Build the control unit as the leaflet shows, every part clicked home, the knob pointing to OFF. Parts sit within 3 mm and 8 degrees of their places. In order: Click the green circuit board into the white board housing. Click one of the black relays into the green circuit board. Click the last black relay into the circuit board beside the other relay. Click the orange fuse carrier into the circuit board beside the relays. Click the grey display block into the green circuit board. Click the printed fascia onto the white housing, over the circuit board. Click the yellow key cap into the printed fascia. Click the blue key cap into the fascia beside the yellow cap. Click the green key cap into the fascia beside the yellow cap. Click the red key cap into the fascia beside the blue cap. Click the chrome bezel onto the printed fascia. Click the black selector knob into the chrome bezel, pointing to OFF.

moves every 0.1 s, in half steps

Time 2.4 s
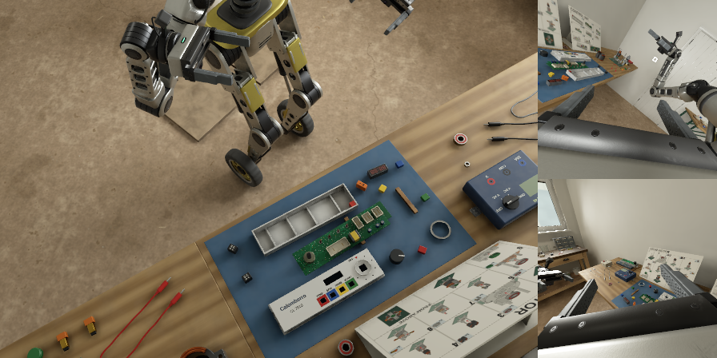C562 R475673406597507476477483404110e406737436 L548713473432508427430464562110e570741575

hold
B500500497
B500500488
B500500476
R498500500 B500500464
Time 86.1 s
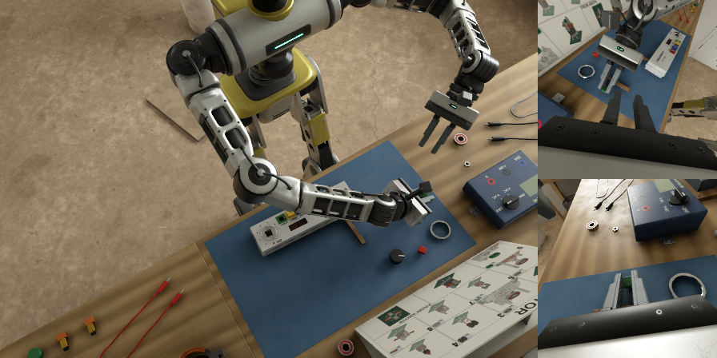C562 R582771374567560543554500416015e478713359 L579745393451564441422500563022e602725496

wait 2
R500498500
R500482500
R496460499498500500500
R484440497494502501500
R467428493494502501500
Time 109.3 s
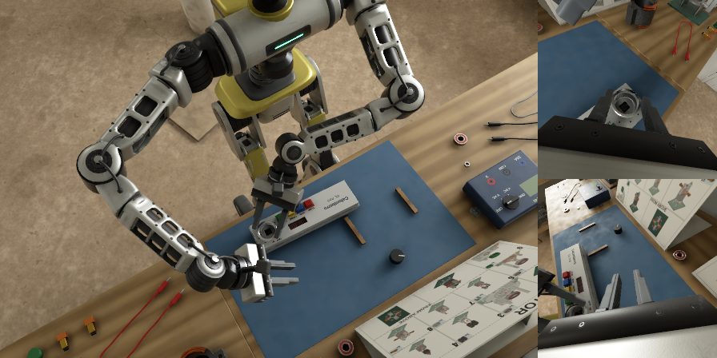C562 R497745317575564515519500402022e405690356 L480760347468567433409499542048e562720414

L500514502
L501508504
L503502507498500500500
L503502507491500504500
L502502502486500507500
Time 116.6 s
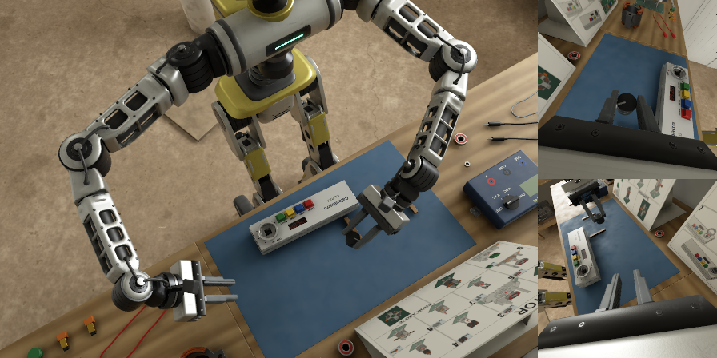C562 R465738307575564515519500402022e394690364 L526753339433560457446500584031e591711430

L393500524502530502500
L395500524500532500500
L395500524500532500500
L397500524500530500500
L399500525500530500500
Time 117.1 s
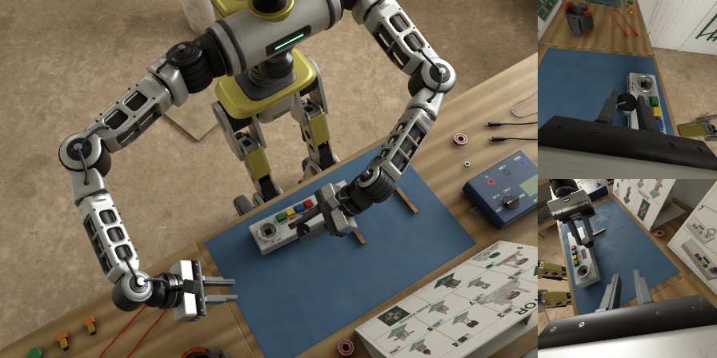C562 R465738307575564514519500402022e394690364 L497753345423560478473500596031e579714420

L402500523500530500500
L412500521500530500500
L427500518498530500500
L453504513498526500500
L478512508500520500500
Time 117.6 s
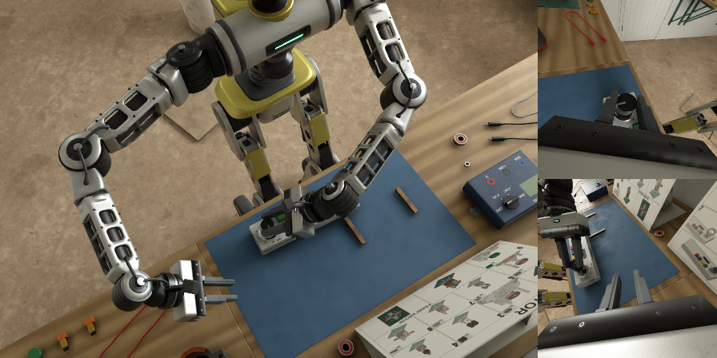C562 R465737307575564514519500402022e394690364 L478754350420560499499500600031e562715411

L495516503500514500500
L500510502
L500504502
hold
hold
hold
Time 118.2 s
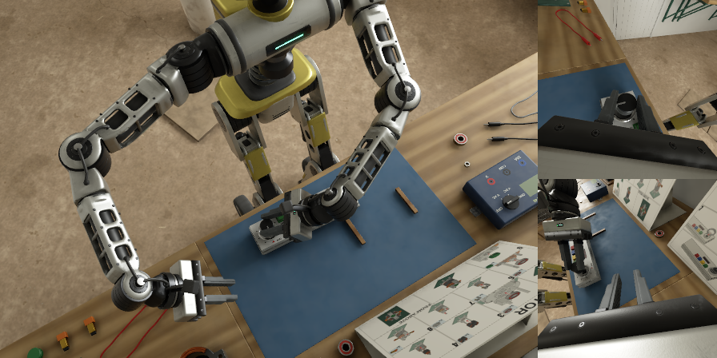C562 R465737307575564514519500402022e394690364 L478756350420560503504501600031e559716411

L500506498500492500500
L499512496502486500500
L500512498502488500500
L500506500500494500500
L500504502500506500500
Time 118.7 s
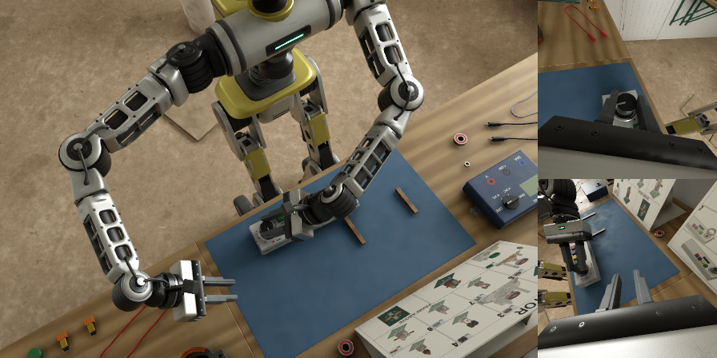C562 R465738307575564515519500402022e394690364 L478758350420560497496500600031e561717412

L497504504500514500500
L498506502500506500500
L500506500500494500500
L500510500
L500514500500500500500
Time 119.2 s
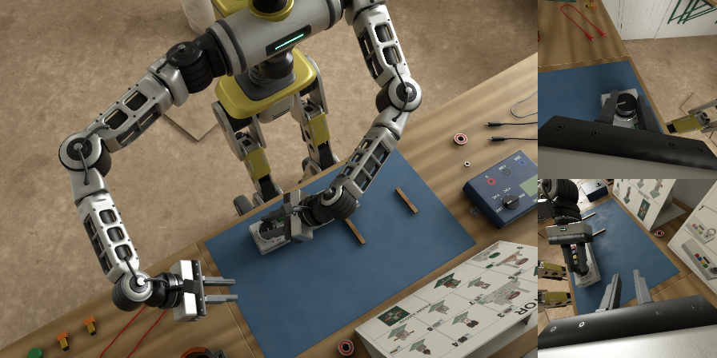C562 R465737307575564514519500402022e394690364 L478759350420560499498500600031e560718412

hold
L500506500
hold
hold
L500526500
L500544500
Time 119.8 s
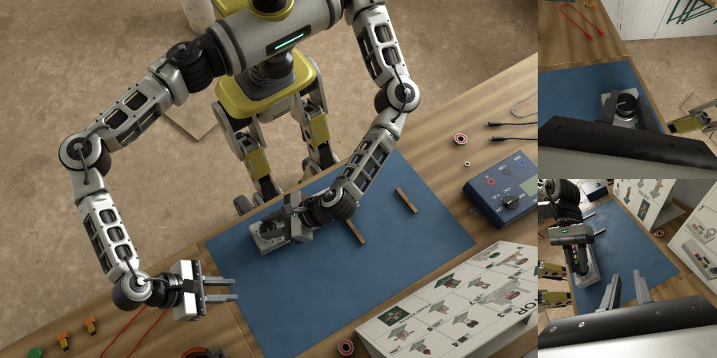C562 R465737307575564514519500402022e394690364 L478760350419559499499500600031e559719412

L500548500
L500544500
L500526500
L500508500
L500504500
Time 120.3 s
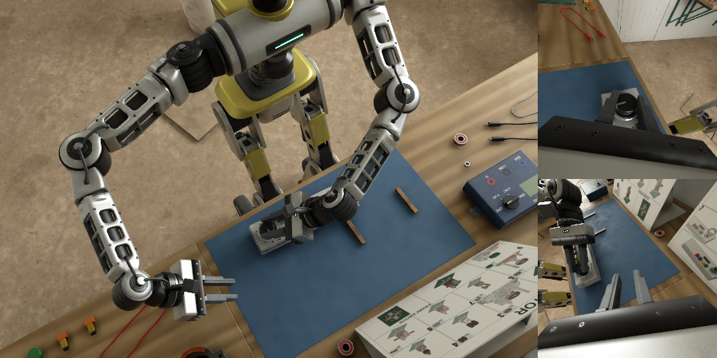C562 R465738307575564514519500402022e394691364 L478760350419559499499501600031e559719412

hold
hold
hold
L500504500500500498540
L500504500500500498540
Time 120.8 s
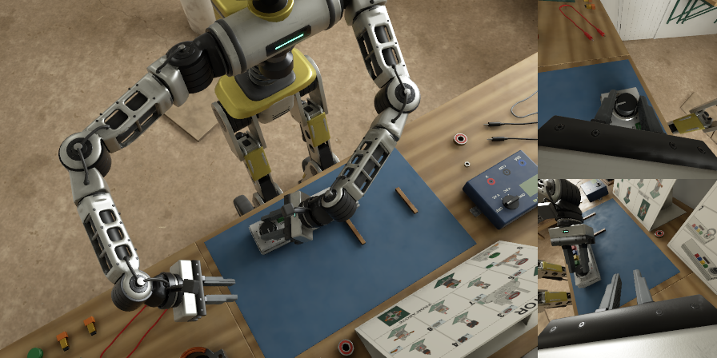C562 R465737307575564514519500402022e394690364 L478761350420560499499501600053e559719412

L500500500502498498520
hold
L500496500500500500500
L500482498
L500460498e511472494
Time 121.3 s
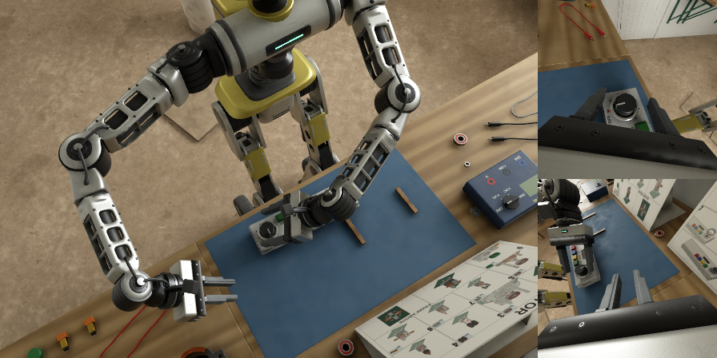C562 R465737307575564514519500402022e394690364 L478759350420560499499500600073e559718412

L504434501
L508418500
L516412499
L529414500
L555436501
